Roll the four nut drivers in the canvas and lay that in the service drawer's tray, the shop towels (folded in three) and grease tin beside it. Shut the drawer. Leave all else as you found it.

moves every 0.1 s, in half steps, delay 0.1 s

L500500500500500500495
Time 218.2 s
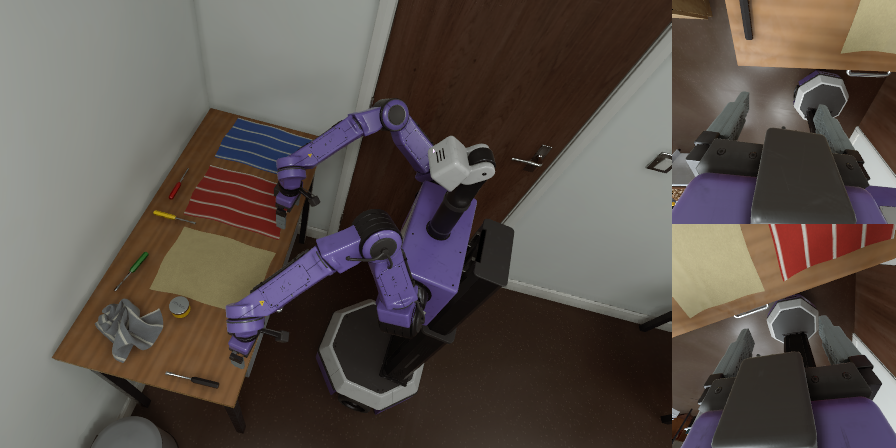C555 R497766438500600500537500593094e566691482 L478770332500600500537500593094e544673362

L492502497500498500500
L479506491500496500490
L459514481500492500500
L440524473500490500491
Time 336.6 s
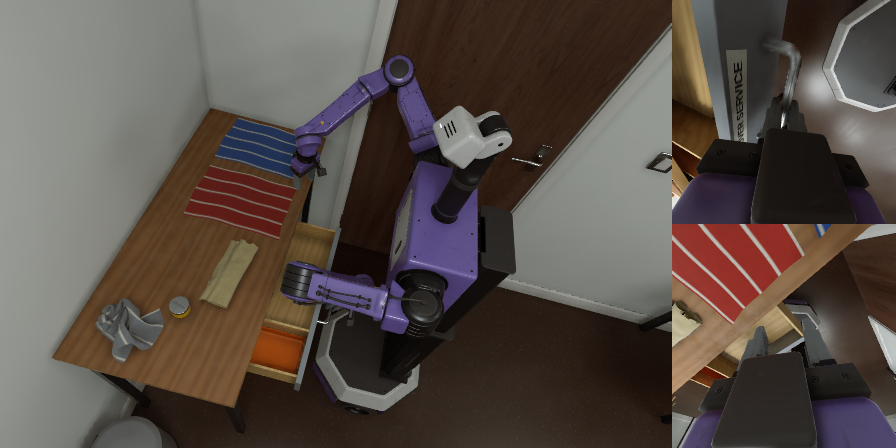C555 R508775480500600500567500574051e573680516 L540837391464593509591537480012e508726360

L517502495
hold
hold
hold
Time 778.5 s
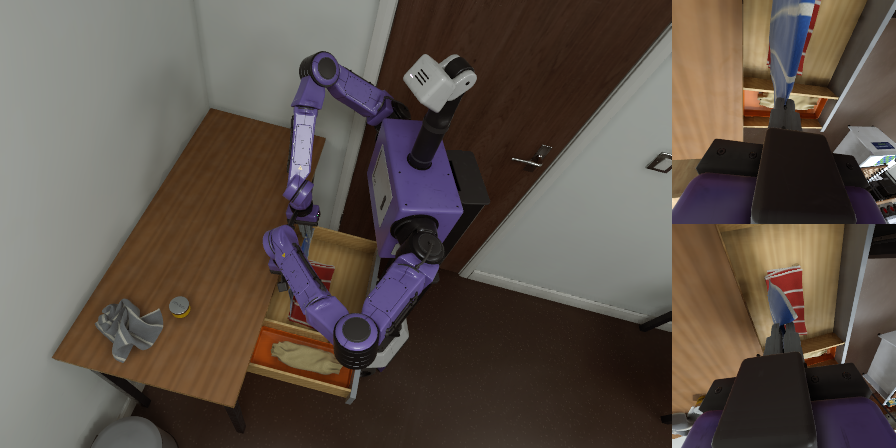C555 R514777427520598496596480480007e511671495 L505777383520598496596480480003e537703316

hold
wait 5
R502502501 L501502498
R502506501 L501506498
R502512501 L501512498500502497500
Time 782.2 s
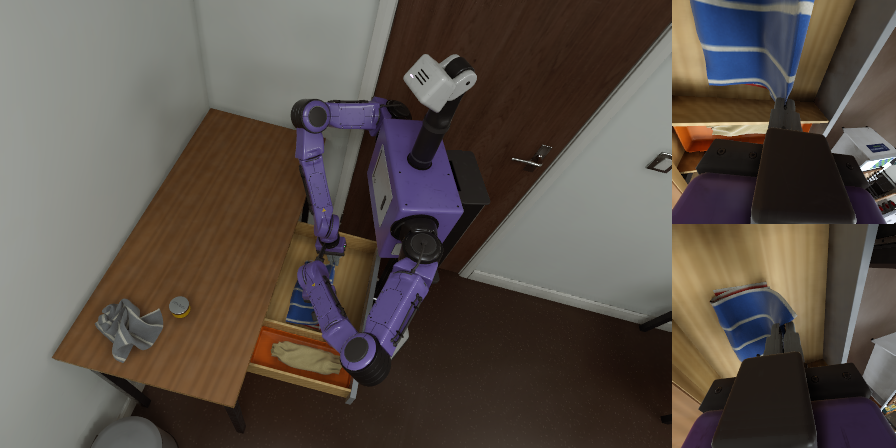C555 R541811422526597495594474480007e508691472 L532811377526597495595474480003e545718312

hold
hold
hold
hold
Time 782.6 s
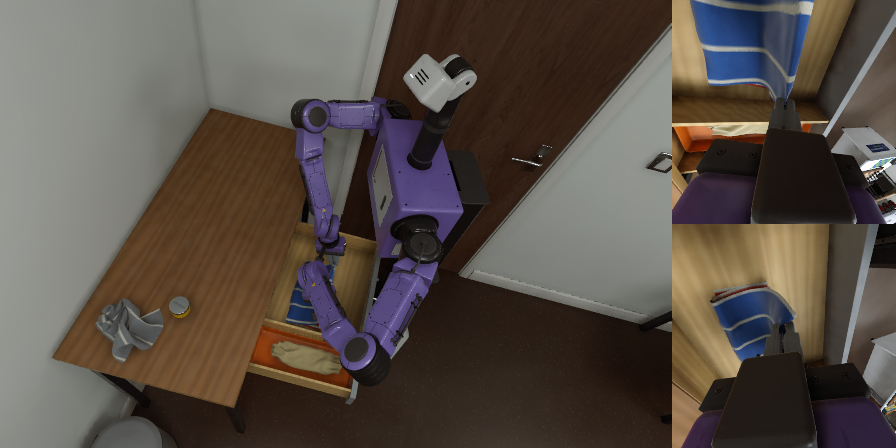C555 R541811422526596495594474480007e508691472 L532811377526597495594474480003e545718312

R499502502 L500502500
R499504502e495512506 L497504500
R496508502e493516509 L496508502
R494512501500500503500e493516509 L493512502500500503500
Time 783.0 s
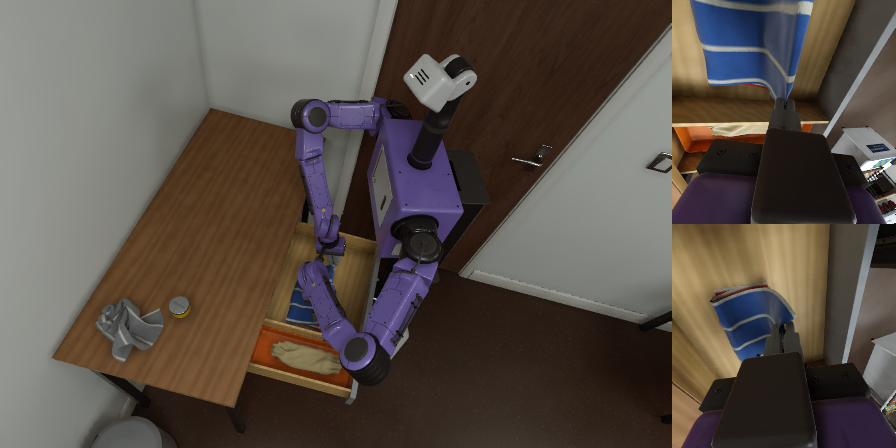C555 R541811422526597495594474480007e507691472 L532811377526597495594474480003e544718312

R489516504501500506500e496518502 L488516503502500504500
R485520503502500507500e496516502 L483520502501500506500
R478522506501500508500e495518503 L475522503501500508500
R471524508503500510500e496516502 L469524507503500510500
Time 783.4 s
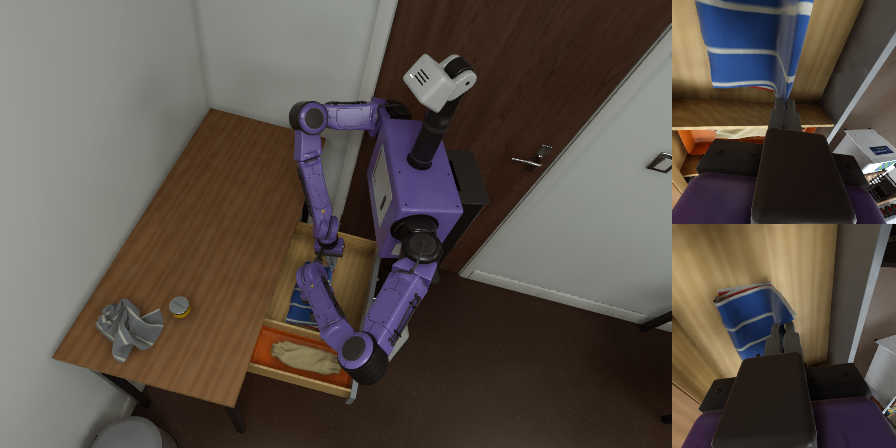C555 R539814422523597495595476480007e506695473 L530814378524597495595476480003e543719313

R465524508503500510500e496518502 L467524507501500511500
R465526508503500510500e494524508 L467526507503500510500
R464528507501500511500 L465528506501500511500
R465530508501500511500 L464530507503500510500
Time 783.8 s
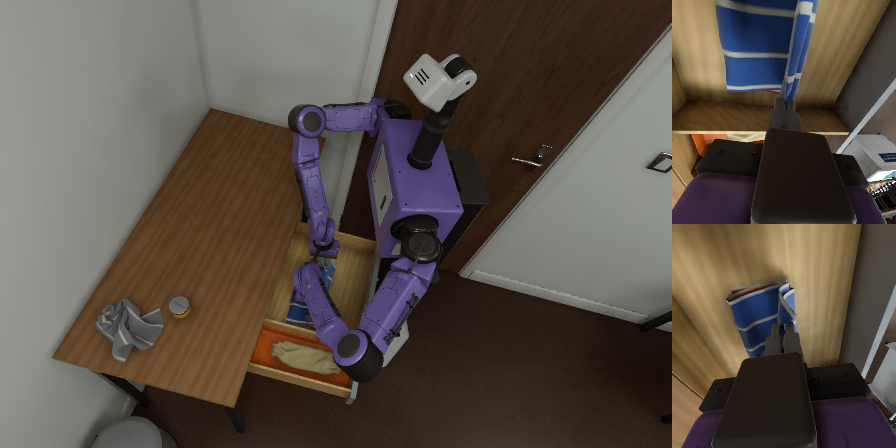C555 R534819424518598497596482480007e505698474 L524819379518598496596482480003e541721314

R465532508501500511500e498520499 L465532508501500511500
R467532507503500510500e495530506 L467532507501500511500
R469532507503500510500 L469532507503500510500
R472530506503500510500 L472530506503500510500
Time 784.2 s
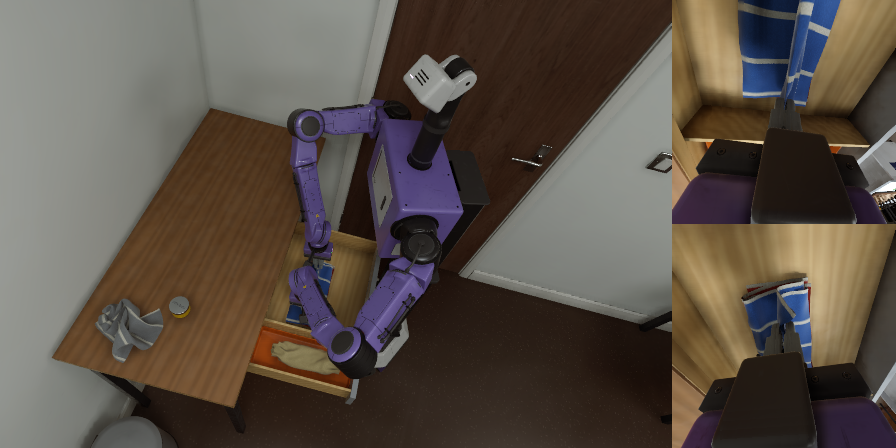C555 R527824425511599498597488480007e505703474 L518824380512599497597488480003e538724317

R475530506501500508500e500524497 L473528505503500510500
R478528506501500508500e495528509 L478528503503500510500
R478526506501500508500e497528508 L479528504501500508500e499512502
R481526505501500508500e501522498 L482526504501500508500e498520509
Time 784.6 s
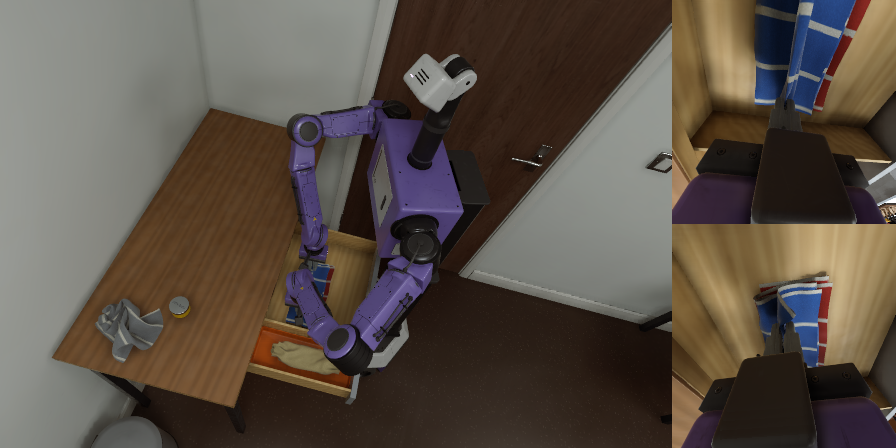C555 R522830426506600499598494480007e504708475 L513830382506600499598494480003e536726319

R483522505502500507500e502518497 L483522505501502508500e497512508
R490520503502500507500e501520498 L488518503
R492512501e498518509 L493514502501500506500
R494508501e498518509 L496508499
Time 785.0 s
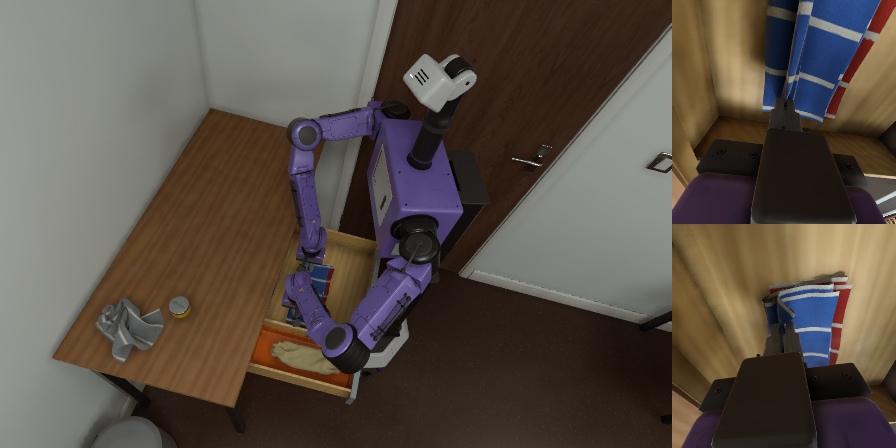C555 R519834427501600500598499480007e505712475 L510834382502600500598498479003e536729321

Re498512509
hold
L500500500
hold
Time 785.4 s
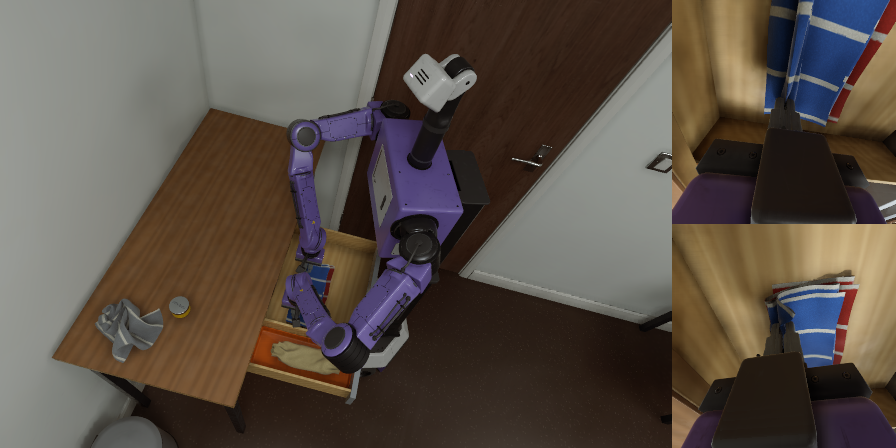C555 R519835427500600500598500480007e504714476 L510835382500600500598500480003e536729321

hold
R499500502 L497500500
R496500502 L496500502
R493500502 L492498501
R490500503 L489498501
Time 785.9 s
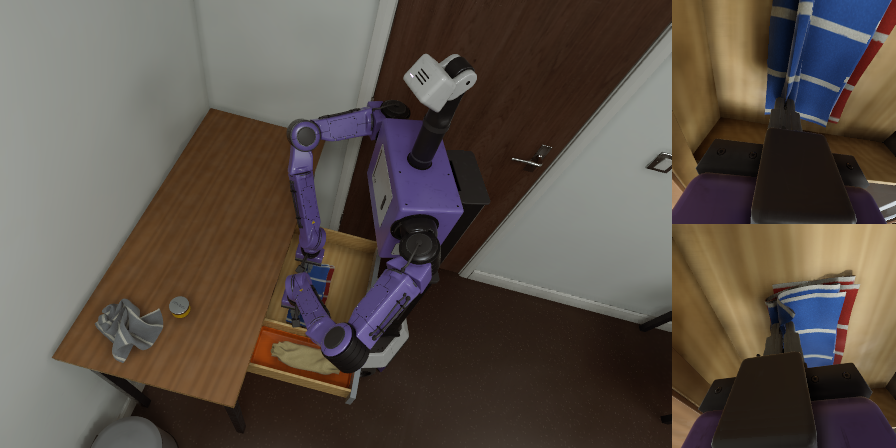C555 R518835427500600500598500480007e504714476 L509835382500600500598500480003e535729321

R489498504 L488498503
R488498503500500500505 L488498503
R489498504 L489498501
R490498503502500501510 L492498501500500500511
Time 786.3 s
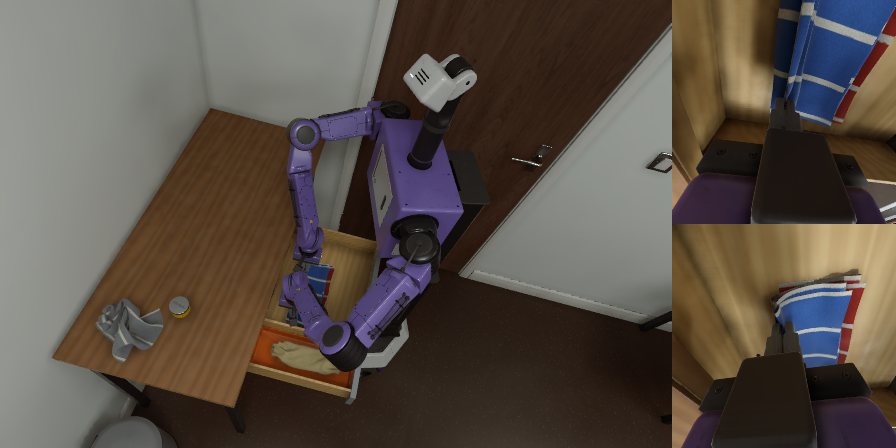C555 R516835427500600500598500480006e504714477 L507835383500600500598500479003e534729322

R493496502502500501508 L492498501
R494494501500500500507 L493496502500500500520
R494494501 L494494501
R494494501500500500504 L496494502500500500524
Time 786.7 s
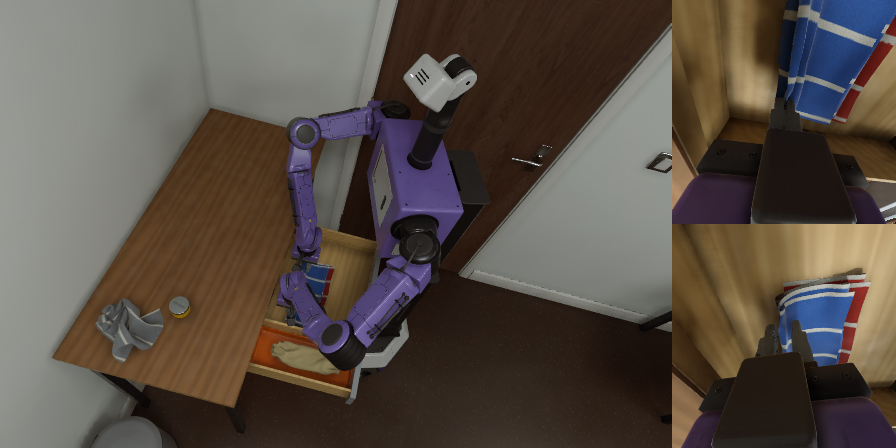C555 R515834428500600500598500480023e504713478 L505835383500600500598500480003e534729322

R494494501 L496492502
R493492502 L493492502
R492490501 L492490501
R490490503 L489490501500500500503
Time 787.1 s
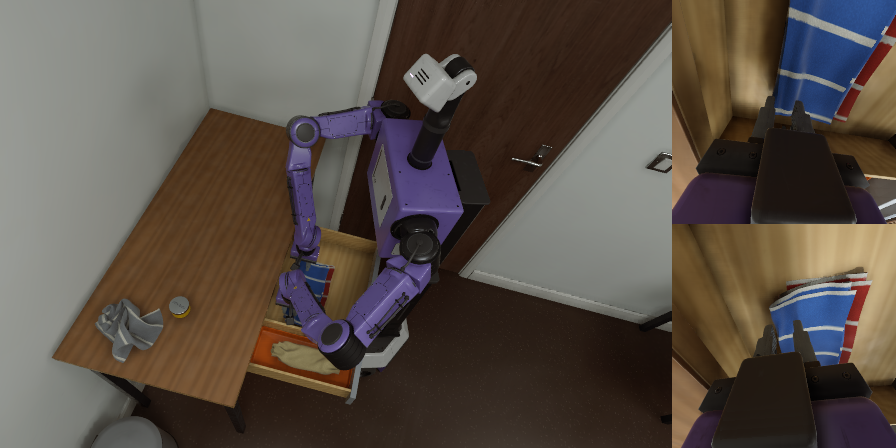C555 R514833428500600500598500480027e503712478 L505833383500600500598500480027e533728322

R488490503 L488490503
R486490505500500500505 L486490505500500500503
R488484503 L488484503e497496500
R490476503498500499507 L490476503500500500506e501492496
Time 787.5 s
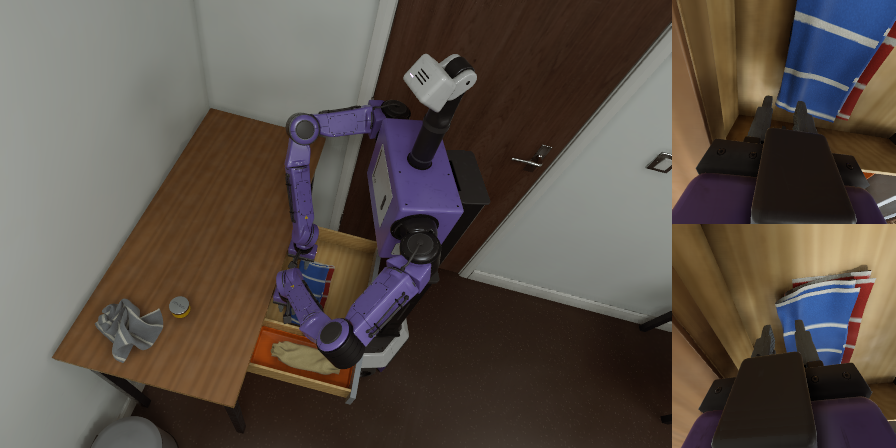C555 R512831428500600500598500480032e503711480 L502831384500600500598500480033e533727323

R494462501 L493462502500500497500e503488492
R497448500498500496507 L496448502498500496506
R497436500499500494500 L497436500499500494500
R499428502499500494500 L500428500498500493500
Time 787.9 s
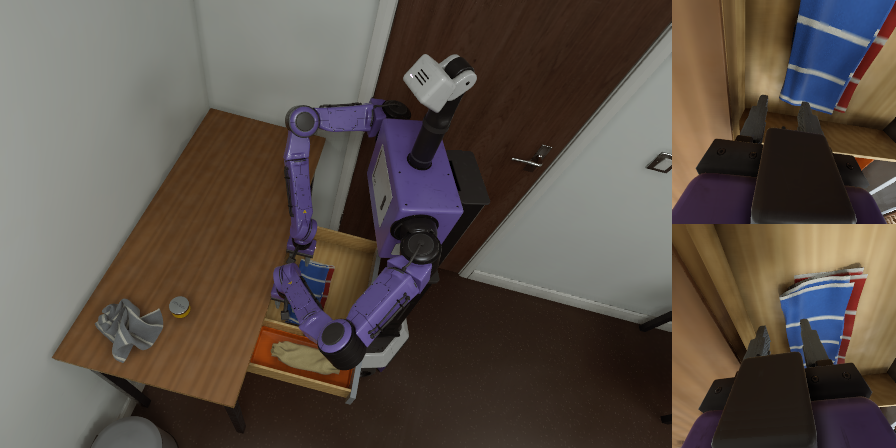C555 R511824428501600499598498480045e502706482 L501824384502600500598498480045e533725322

R502428501499500494500 L500428500498500493500
R503432500499500494500 L500432500498500493500e506472489
R503436500501500493500 L502436501499500494500
R501438498499500494500 L503438500499500494500
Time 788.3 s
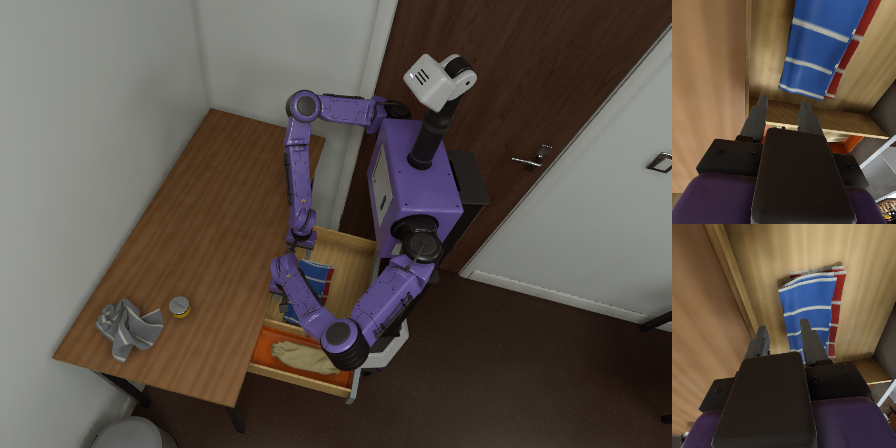C555 R510811429505600499598495480045e502697488 L501811384505600499598494480045e534718319

R503440500499500494500 L503438500499500494500
R503440500499500494500 L503440500499500494500
R504444501499500494500 L504442501499500494500
R504448498 L506448499
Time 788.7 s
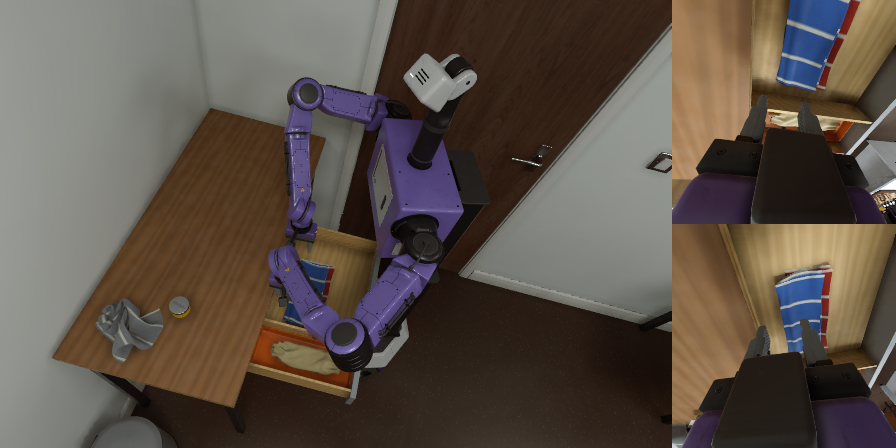C555 R511800429508600498598492480045e503691493 L501800384508600499598491480045e535713318

R506460499500500497500 L504460498498500496500
R503472500 L501474498
Re504490501
R500496500 L502496501
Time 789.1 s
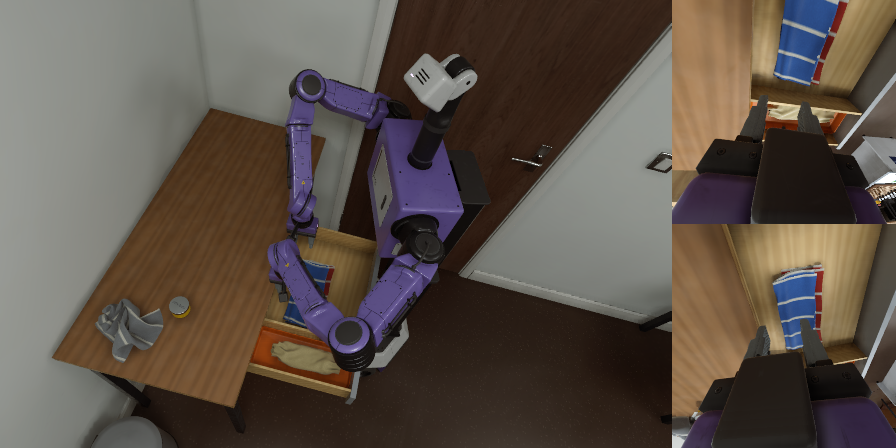C555 R512793428509600498597490480045e504687496 L502793384510599498597490480045e536709317

hold
hold
hold
B499500499
B491500492
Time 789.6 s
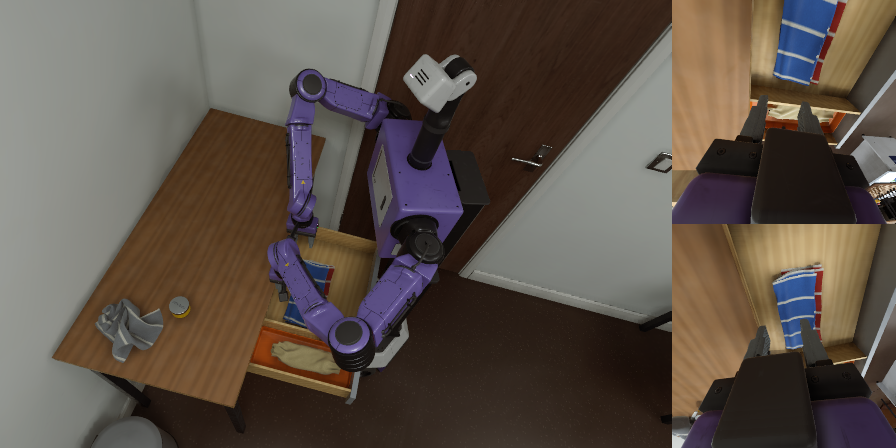C555 R512793428509600498597490480045e504686495 L502793384510599498597489480045e536709317

B477500478
B462501461
L509494505 B450502449
R511494506 B444503444
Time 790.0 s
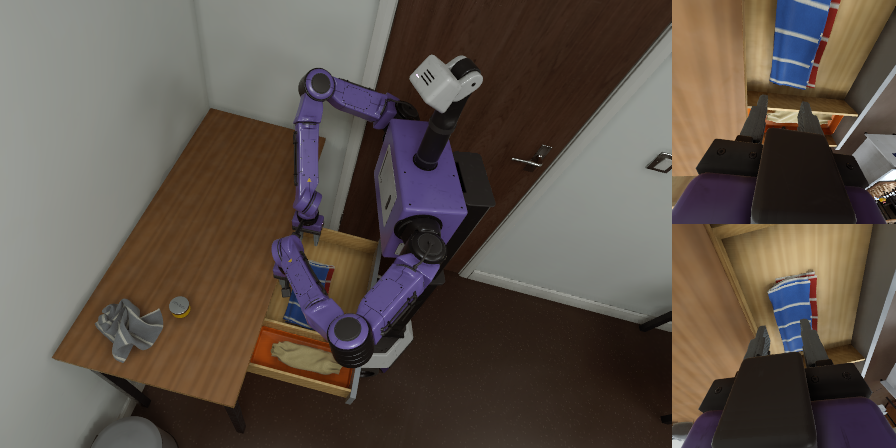C555 R519793433510599498596490474045e517686501 L507794389511599497596489474045e538709321

L505496504 B444503445
B451502452
B463501464
B478501479
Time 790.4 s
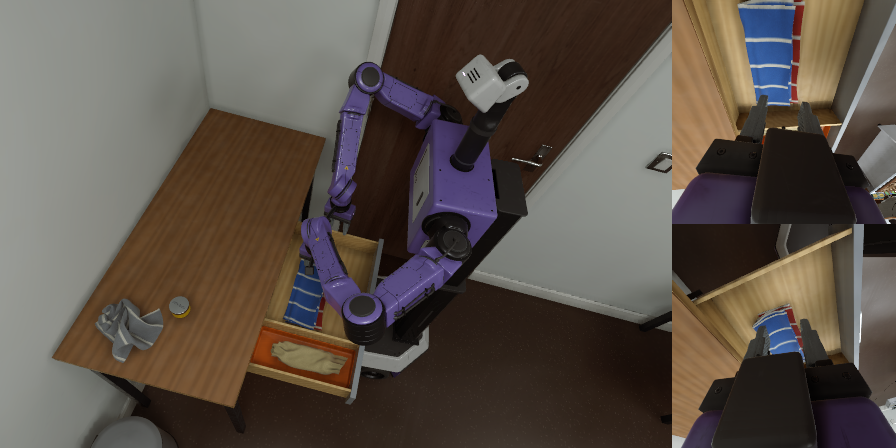C555 R544792446508600496591491459045e551686512 L525792404509599495591490459045e542709331

L492504497 B492500493
R493504499500500497500 B499500506
B501500514
B501500521
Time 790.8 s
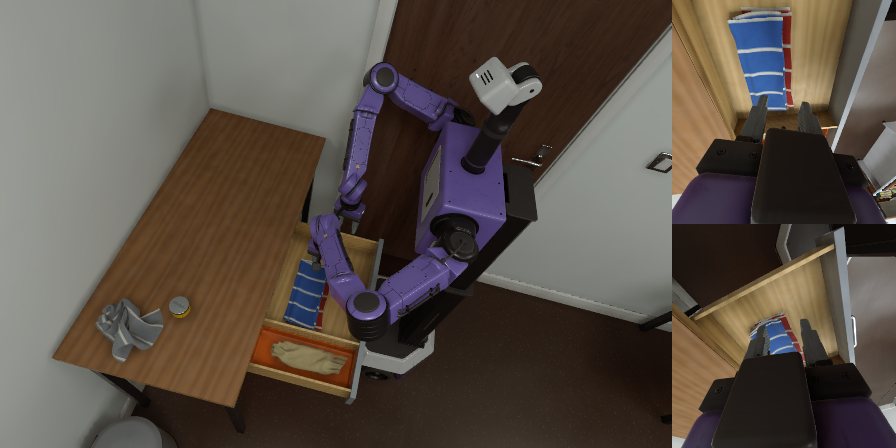C555 R549793447509600495589490456045e559686514 L529793406509599495589489456045e545709333

B500500527
R504498498 L504498498 B500500533
B500500540
R498500499 B500500546
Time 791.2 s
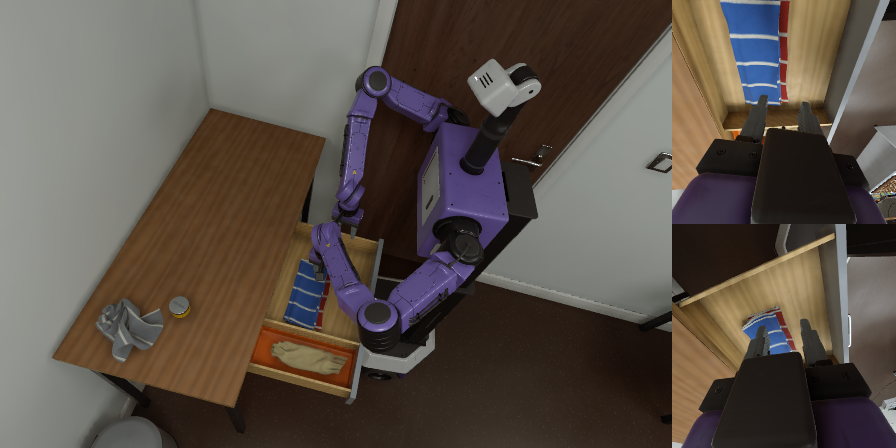C555 R549793440510599496592490463045e553686508 L531793398510599496592489463045e552709326

L498500499 B500500552
B500500557
B500500562
L503500500 B500500567
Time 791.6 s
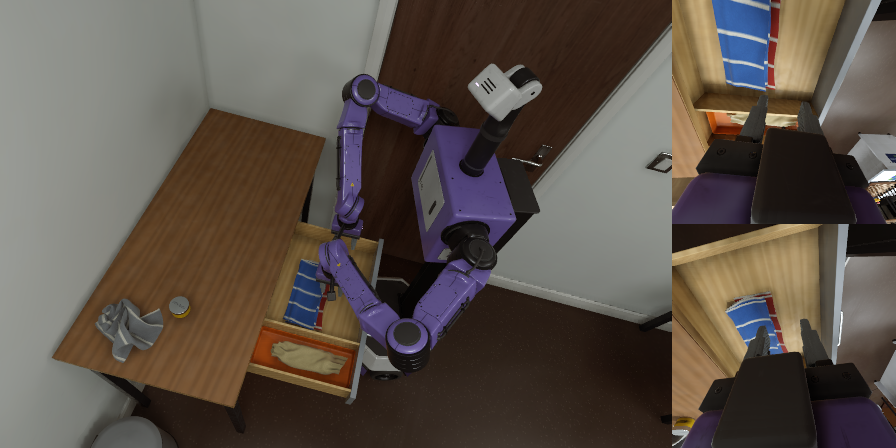C555 R548793428510599498597489477045e543686495 L537793384511599497597489477045e570709316

B500500572
B500500575
L501500498 B500500578
R501500498 B500500581
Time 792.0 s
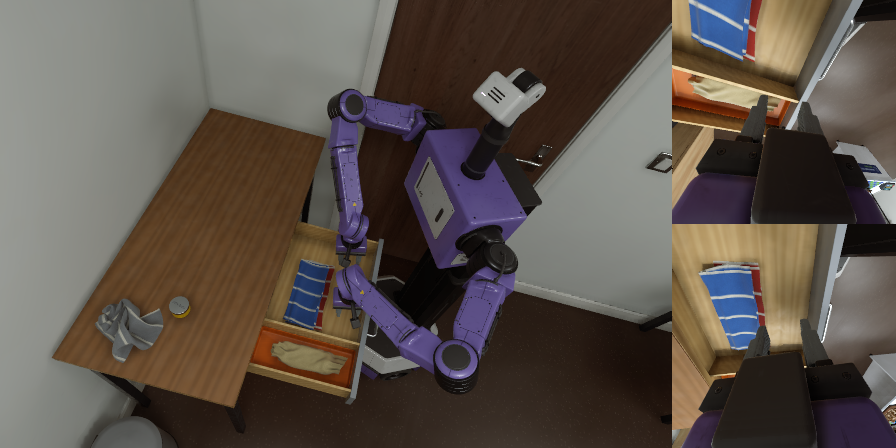C555 R551793411511599500599489498045e532686476 L550793365511599500599489498045e595709305

B500500584
B500500585
B500500587
B500500587
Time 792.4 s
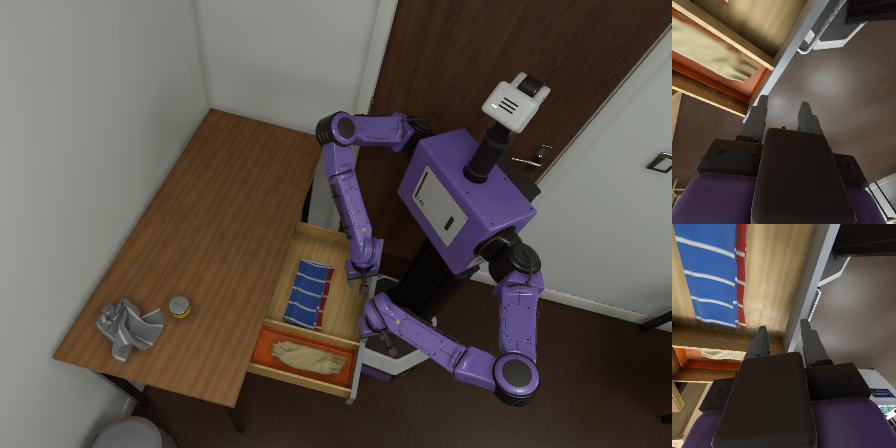C555 R559793392510599502597490522045e525686450 L569793347511599502597489522045e628709301

B500500587
B500500586
B500500586
B500500584
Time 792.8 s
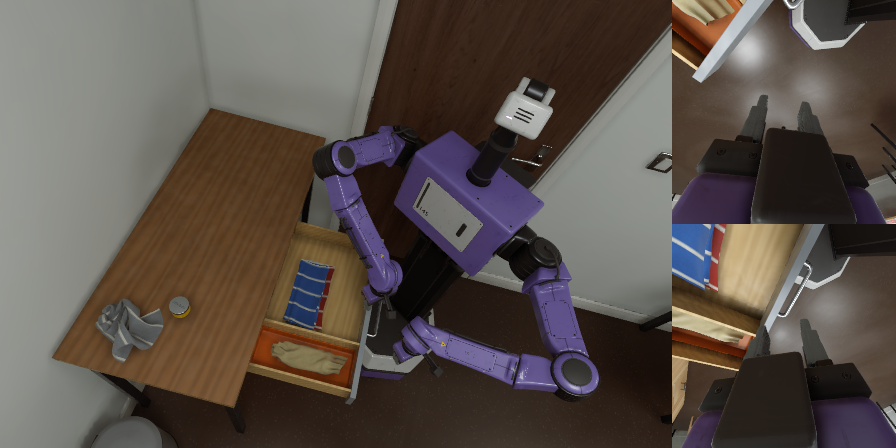C555 R572793375509599505588489546045e524686423 L593793335510599505588489546045e662709304

B500500581
B500500578
B500500575
B500500571
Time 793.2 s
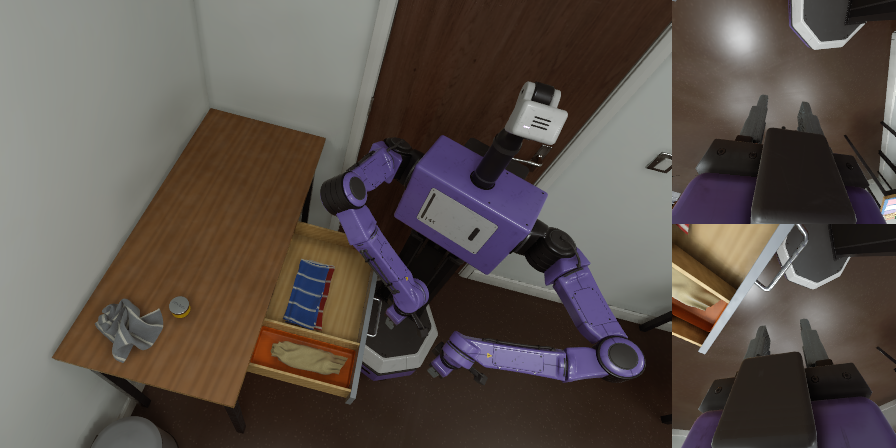C555 R588793363508599507575490566045e530686397 L618793328508599507575489566045e692709315

B500500566
B500500562
B500500557
B500500551
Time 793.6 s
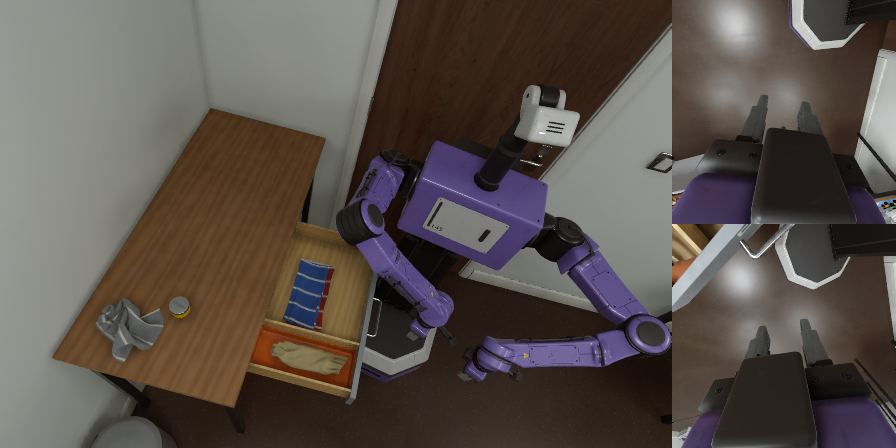C555 R603793356506599508560490579045e540686378 L640793328506599509560489579045e714709330

B500500544
R497500500 L497500500 B500500538
B500500532
B500500526
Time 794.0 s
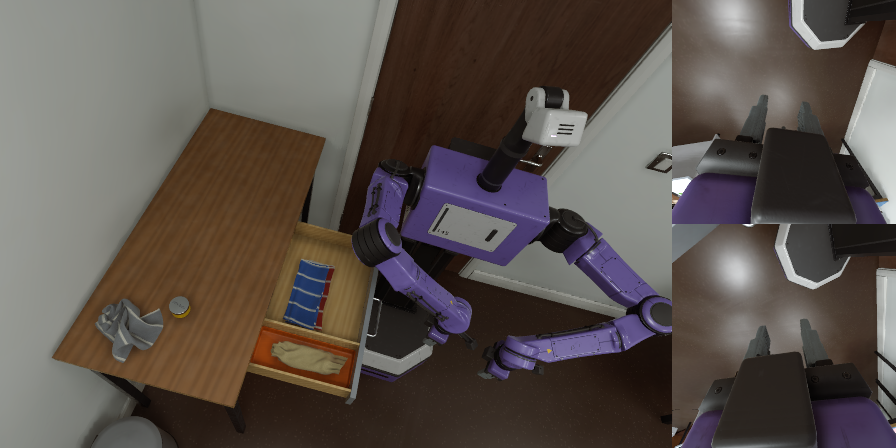C555 R614793352505599509549490587045e548686366 L654793330505599509549489587045e728709342

B500500519
R499498502 B500500512
L497498500
hold
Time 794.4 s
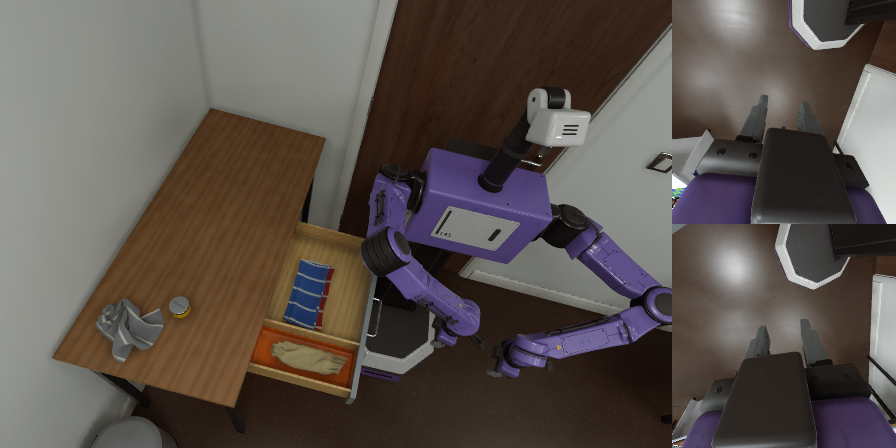C555 R619793352504599509544490589045e552686361 L660793332505599510544489589045e733709348

hold
hold
hold
R500500500
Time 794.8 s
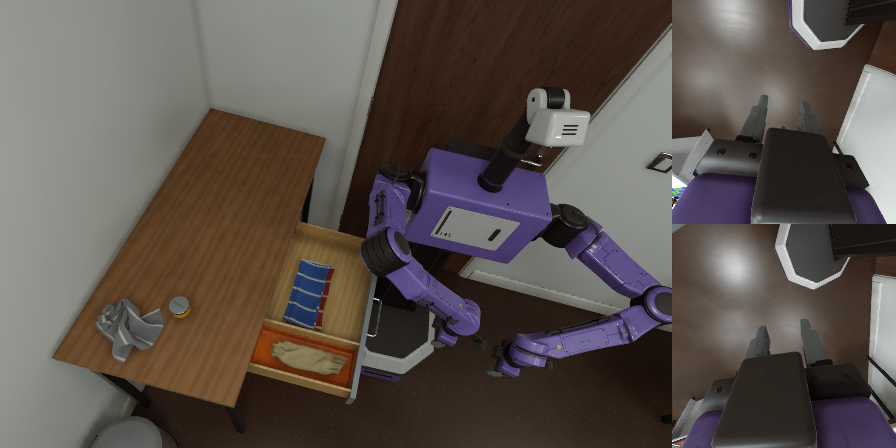C555 R619793352505599509543490589045e552686361 L660793332505599510544489589045e733709348

hold
L500500500
hold
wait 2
B505500501
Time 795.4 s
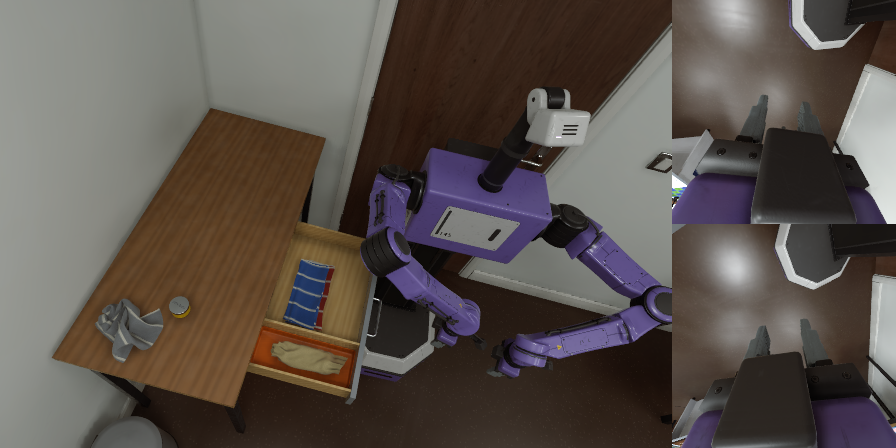C555 R619793352505599509543490589045e552686361 L660793332505599510544489589045e733709348

B515500502
B527500503
B537500504
B546500505
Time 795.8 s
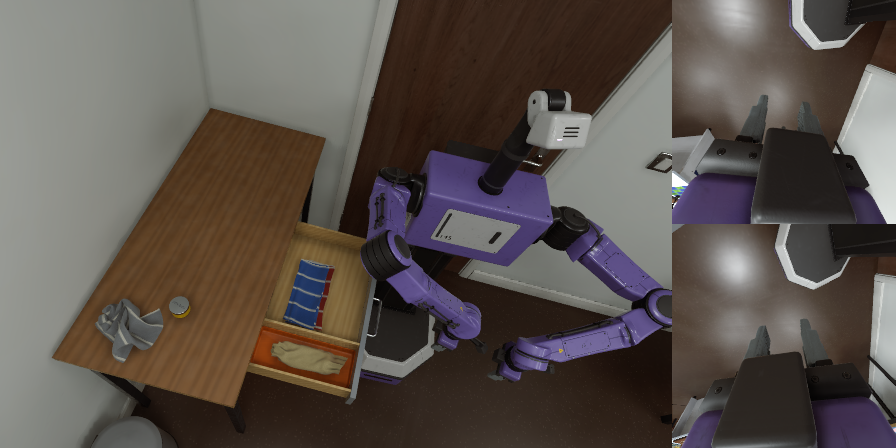C555 R618792347504600509543490590045e551686355 L659792327505599509543490590045e732709342

B554500506
B560500507
B565501508
B568501508
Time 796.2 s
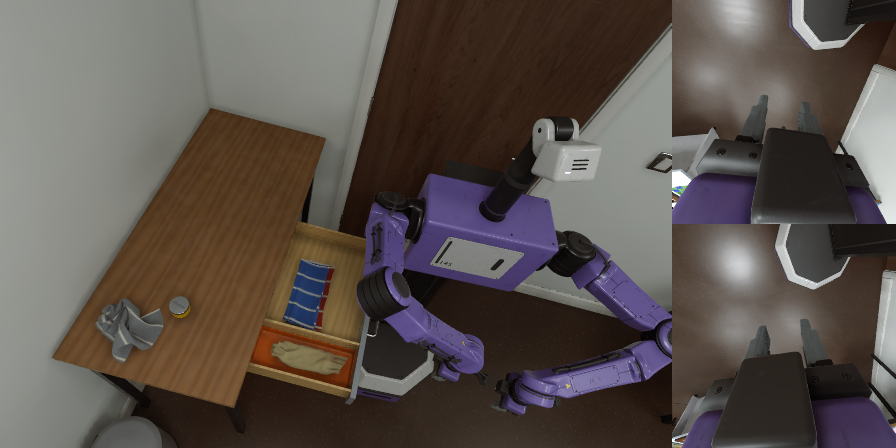C555 R616793324504599509542490590045e548686332 L657793305505599510542489590045e730709322

B569500507
B569500506
B566500508
B562501508
